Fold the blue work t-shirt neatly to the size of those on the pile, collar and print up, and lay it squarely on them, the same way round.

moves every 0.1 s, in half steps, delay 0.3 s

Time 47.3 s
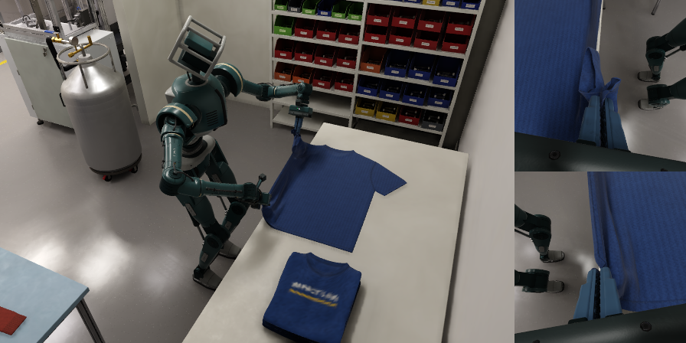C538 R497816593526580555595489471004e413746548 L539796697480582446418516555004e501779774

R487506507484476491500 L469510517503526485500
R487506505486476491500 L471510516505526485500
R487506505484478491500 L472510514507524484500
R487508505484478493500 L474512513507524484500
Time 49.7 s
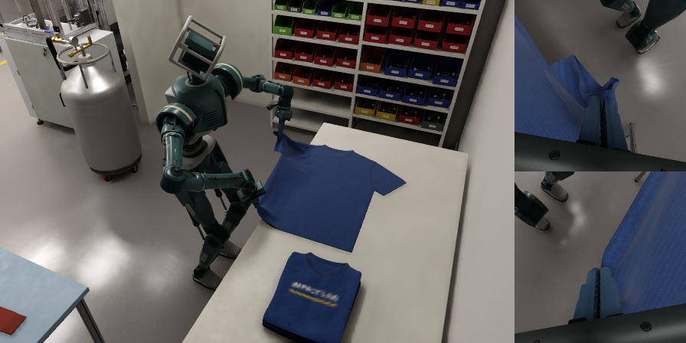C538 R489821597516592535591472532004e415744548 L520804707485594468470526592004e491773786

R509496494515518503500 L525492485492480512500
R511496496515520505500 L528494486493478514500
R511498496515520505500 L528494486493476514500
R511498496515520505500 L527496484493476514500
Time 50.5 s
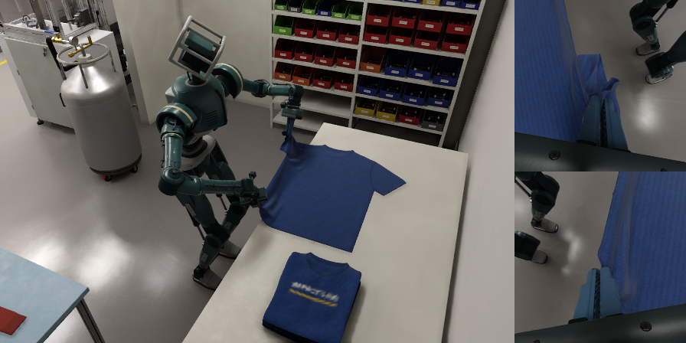C538 R493820595523584549597474500004e412746548 L531801701481586453439527574004e495778781

R513498493515522511500 L531498483495474517500
R513498493515522511500 L533498481496474519500
R513500493515524513500 L533500481496474519500
R513500495515524513500 L533500483498474519500
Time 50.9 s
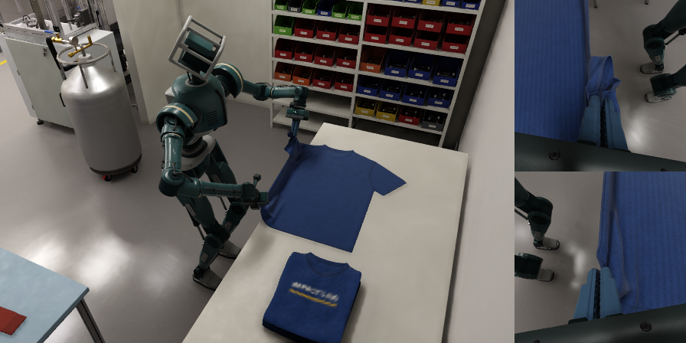C538 R495819594525581553597481484004e413747548 L536801697479581446426523563004e497780776

R513500493513524516500 L533502483498472519500
R513502493513524516500 L535506481500472520500
R515504493514524518500e513498501 L537508480500472520500
R515504493514526518500e515496501 L537512480498472521500
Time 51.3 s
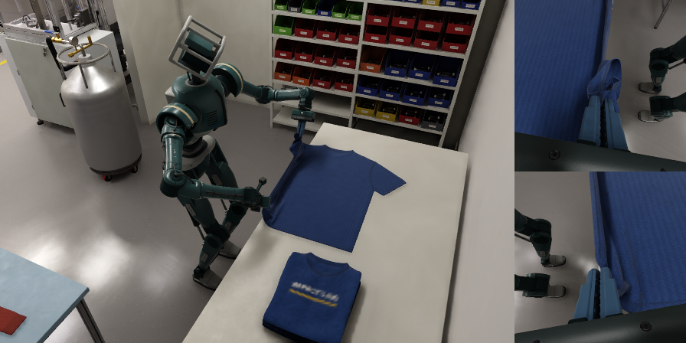C538 R498819593527577558593494464004e414749549 L544800693479576439411511545004e500782771

R515504493514526518500 L535516481498470521500
R515506493514526520500 L537518480498470521500
R515506493514524520500 L537520482500472520500
R515506493514524520500 L535522483500472520500
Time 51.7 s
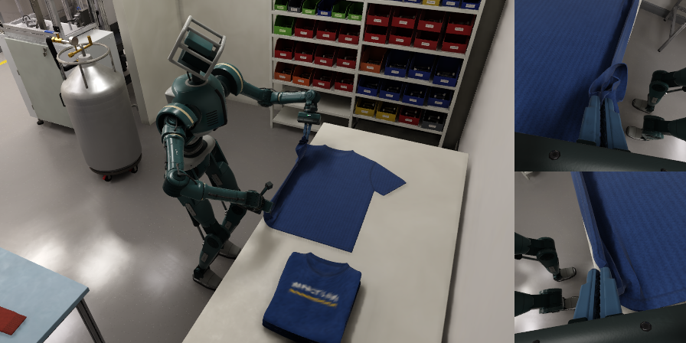C538 R501820591528574561586508450003e416749549 L551802689480573435404499528004e504784766

R515508495512524520500 L535524483500472520500
R513508493512524520500 L535524481500474520500
R513508493510522518500 L533522483500474520500
R513508493510522518500 L531522483500476520500
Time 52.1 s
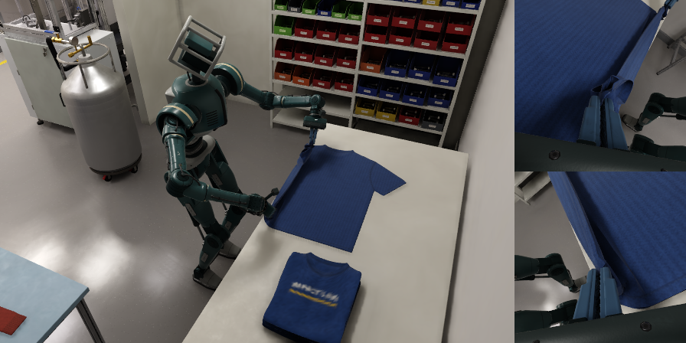C538 R505821590529572563572528436003e419750550 L559807685483570430402481505004e506786760

R515506493510522518500 L530520486500476518500
R515506493510520518500 L530520486502478518500
R513508495508518517500 L528520486502480518500
R513508493508518517500 L526520487502480518500
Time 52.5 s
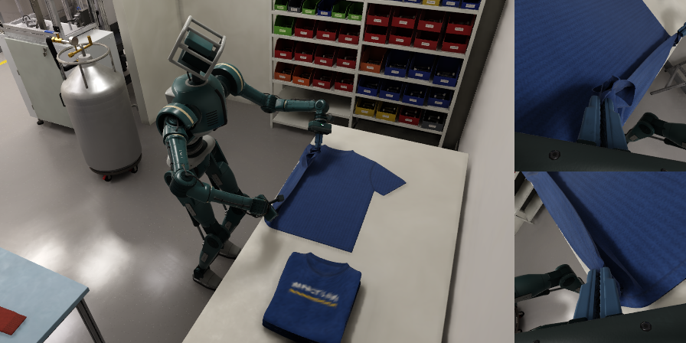C538 R508823588530571564555542428003e423751551 L567811681486567427407466487004e508787754

R513506495507518515500 L526520488501480516500
R511508496507518515500 L526520488501480516500
R511508494505518515500 L524520489501482514500
R511508494505516515500 L522520487501484514500
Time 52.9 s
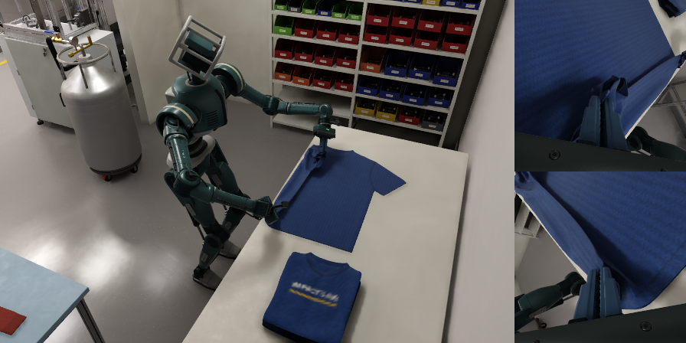C538 R511824587530570564538553424004e426752552 L572816678488566426415454473004e510787749

R511508496505516515500 L522520489501484514500
R509510496507516513500 L520520490501484514500
R509508496507514513500 L520518490500484512500
R509508496504514511500 L519518492500486512500
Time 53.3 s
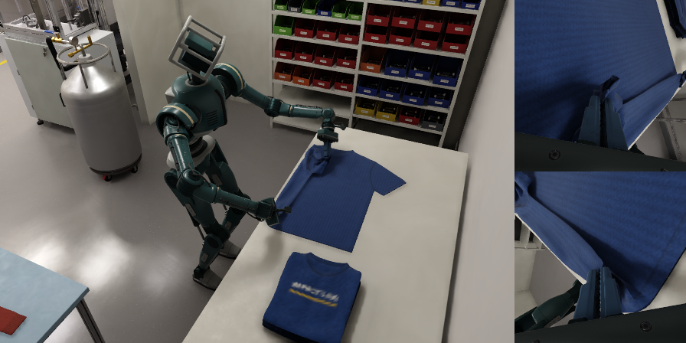C538 R513826586530571564522560423004e429752553 L577820675490565425425445462003e513786744

R509508496502512512500 L517518492500488512500
R509508496502512512500e517494505 L517518492500488510500
R509506496504512511500 L515516493500490510500
L509510496501494506500
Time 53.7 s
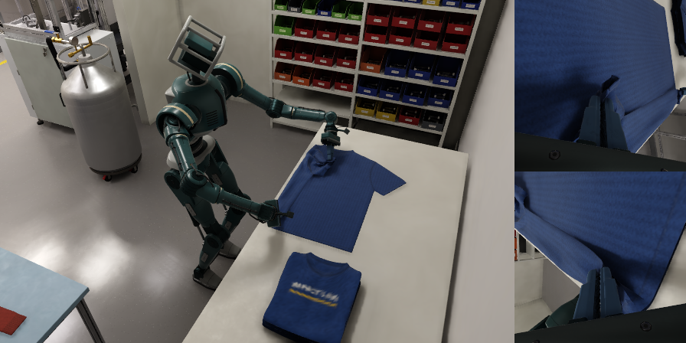C538 R515828585530571564508565424004e432753554 L582824673492565424436439454003e515785739

hold
hold
hold
hold
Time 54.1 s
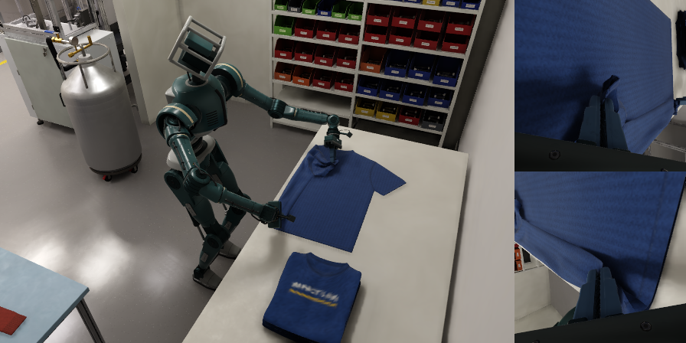C538 R517829585529572563497567425004e434753555 L585827672493564424443435450003e517783735

R502502498 L502500502502498500500
R504502497500502502500 L505502503504498499500
R503504495 L507504503506500499500
R503504495498502502500 L509504504508500498500
R505504495498502502500 L509504504508498498500
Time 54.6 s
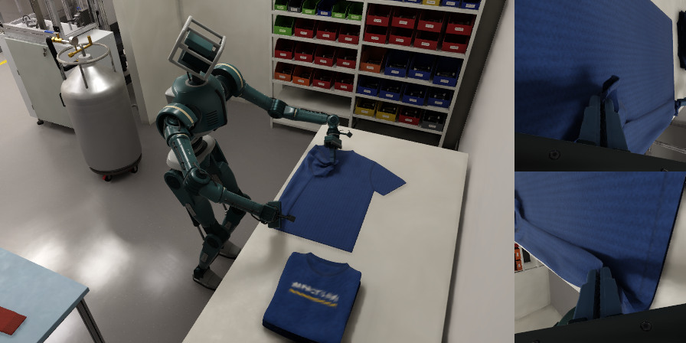C538 R517829584529572563498567425004e434753555 L585827672493565424443435449003e517783735

R505502495498502502500 L509504504507498496500
R503502495500502502500 L507504503507498496500
R503502495500502502500 L505502503
R502502498 L502502502504500499500
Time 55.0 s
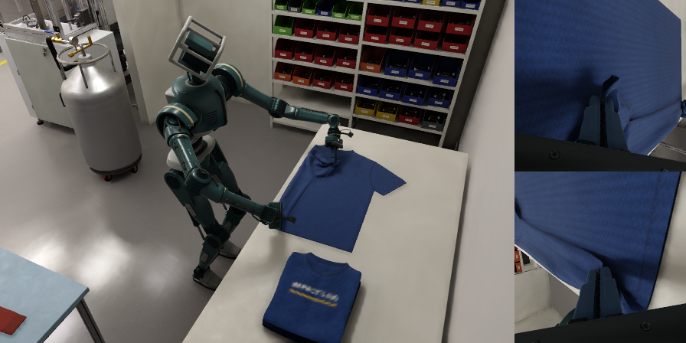C538 R518830584529572562496566425004e435753555 L586828673494568427443438446003e518782734

hold
hold
hold
hold
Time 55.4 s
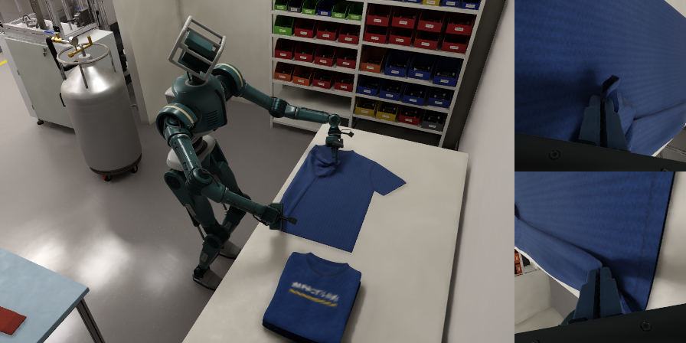C538 R518830583529573562494566425004e436753556 L587829673496571430442441443003e518781734

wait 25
R500498502500500500510 L498498498500500500510
R501496506500500500514 L495496497500500500514
R502494508 L495494495
R500494508500500500510 L495494495500500500512
R499494506 L495494495
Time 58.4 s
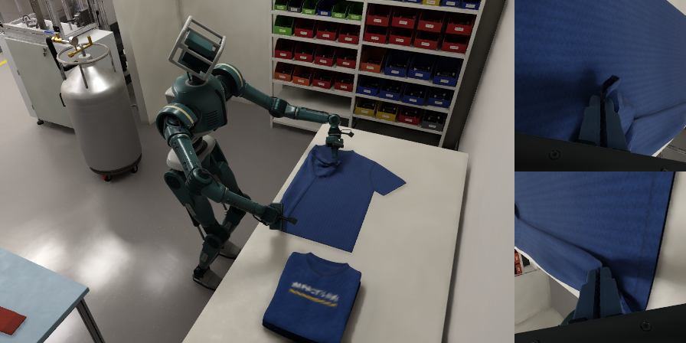C538 R518830583529573562494566425007e436753556 L587829673496572431442442443006e518781734

R501494506500500500509 L495494495500500500509
R501494506 L495496495
R499494506 L495496495
R499496504
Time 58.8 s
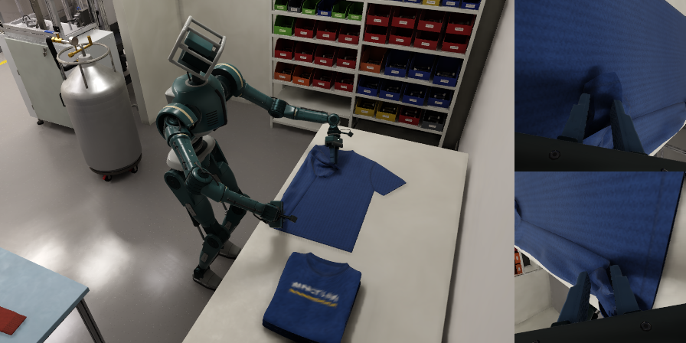C538 R519829584529573562494566425026e436752555 L586828672496572431442442443027e517782735

R500498500 L498498500
R499498494 L500496508
R496494489 L501494514
R492488483 L502490518
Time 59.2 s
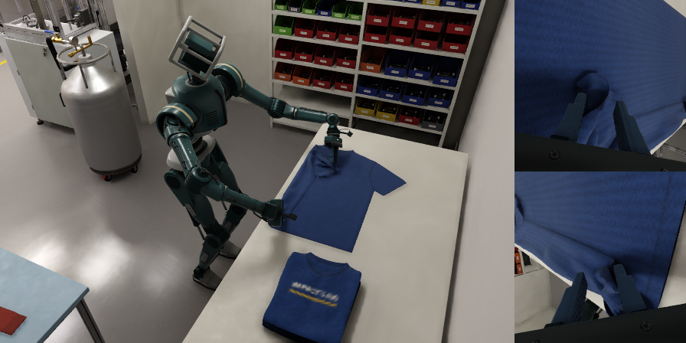C538 R519828586529573562494566425035e436752555 L585827671496572431442442443035e517783735

R490484480 L502486520
R490482480 L501482524
R489478478 L501478526
R490474480 L501474524
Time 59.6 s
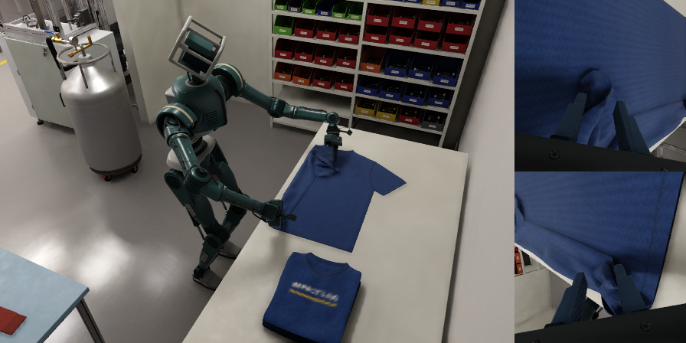C538 R518826583529573562494566425035e434751554 L585825674496572431442442443035e517783737

R490470482 L500470520
R492466483 L500468518
R493464487 L501466514
R496464491 L502464512
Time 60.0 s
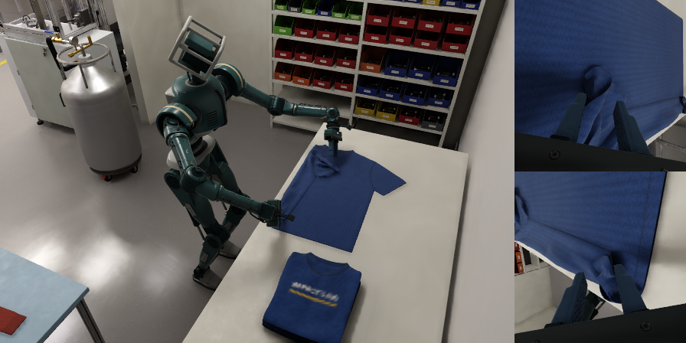C538 R515822579529573562494566425035e431749553 L586821679496572431442442443035e516782741

R497462495e495476495 L502460508
R497462495 L499462506
R499464494 L499464504
R500470498 L500468502
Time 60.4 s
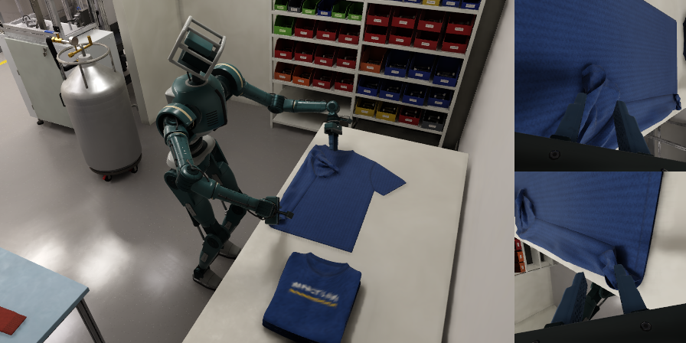C538 R514814576529573562494566425035e428745551 L586814682496572431442442443035e517781744

R500474500 L500474502
L500486502
R500496500 L500496500
hold
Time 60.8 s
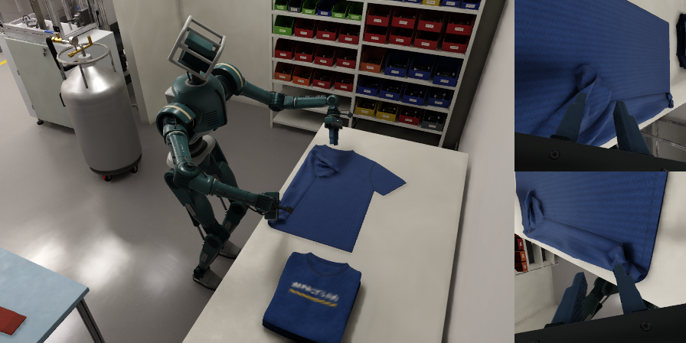C538 R514807575529573562494566425035e427741550 L586806683496572431442442443035e518779746

hold
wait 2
R504500507493494497497 L492502500505508495497
R505502515489488494493 L484502499510514488493
R508502521485486495500 L480504500513518485500
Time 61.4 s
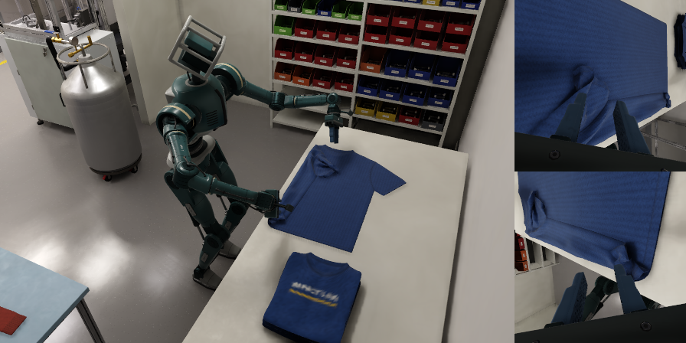C538 R514805575529573562494566425035e426740550 L586804683496572431442442443035e518778746

R508504521483484495497 L478506501515520485496
R508506521482482493500 L478506501515520485500
R508508521482482491496 L478508501515522485496
R509508523480480492500 L475510499515524483500
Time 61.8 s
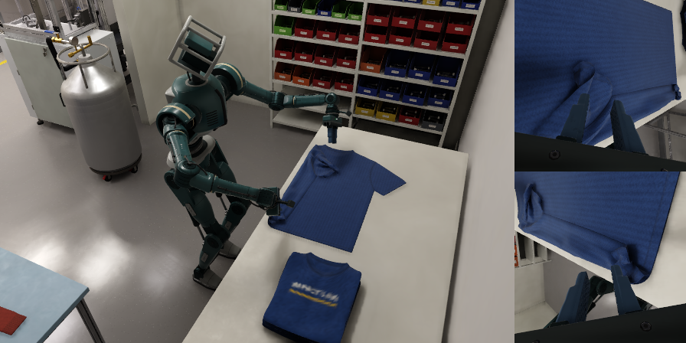C538 R515805577527577558501560420028e428739551 L583805683496576435433450445028e518778747

R509510523480478494496 L475512499515526483497
R509512523480478494500 L474514501517528484500
R509514523480476494496e527486511 L474514501518528486496e502498502
R509514523479474496500 L476516501518528486500e502494508
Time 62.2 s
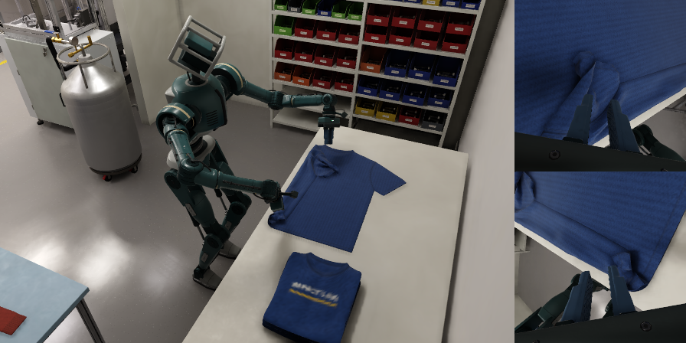C538 R517807582524583551515548414021e431737552 L578806683496583445420464452020e517779749

R509516523479474496497 L475516499518528486497
R508518521479474496500 L475518499518530486500
R506520517479474496500 L475518499516530487500
R506518517479472498500 L478520501516530489500
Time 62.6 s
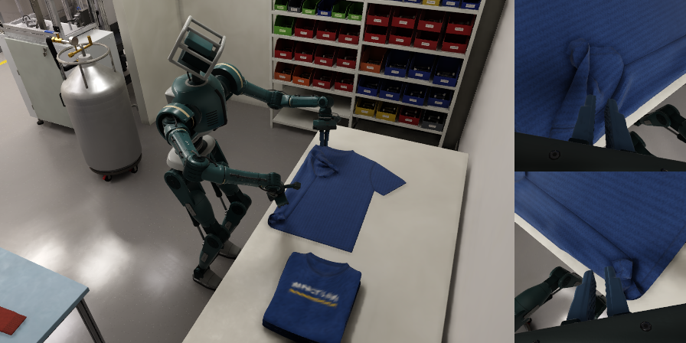C538 R518809587519589542533534412013e437735554 L573809683495590457408479467013e517778750

R506520517481472498500 L478522502516528490500
R507522515482472500500 L480522500516528490500
R505524513482472500497 L480524500514528491497
R505524513482472500500 L482524500515528493500
